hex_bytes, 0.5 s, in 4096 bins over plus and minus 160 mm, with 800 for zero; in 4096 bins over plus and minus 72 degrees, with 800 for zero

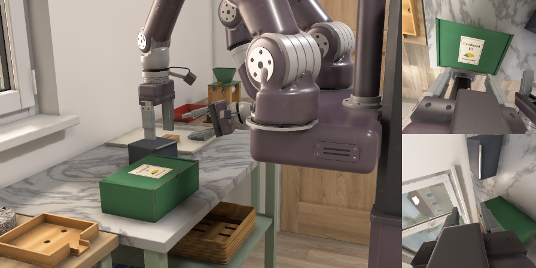R -41 341 1365, -94 26 22, 24 96 -11, 50. L -112 306 1183, 1 100 0, 44 -1 90, 80. Base. Camera 503, -1 26 97, 100 2 0

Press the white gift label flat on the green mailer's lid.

done
